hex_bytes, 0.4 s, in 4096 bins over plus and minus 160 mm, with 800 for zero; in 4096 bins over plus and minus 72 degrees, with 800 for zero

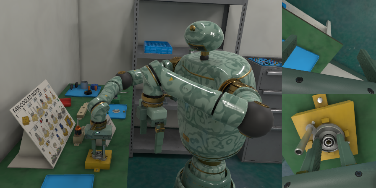R -156 618 966, 0 100 0, -100 0 -1, 29. L 48 402 712, 0 100 0, 35 0 -94, 110. Base. Camera 672, 2 33 94, 100 -5 0

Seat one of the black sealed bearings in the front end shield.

7FA7F87B1800800800AD4800800800800800800000800800800
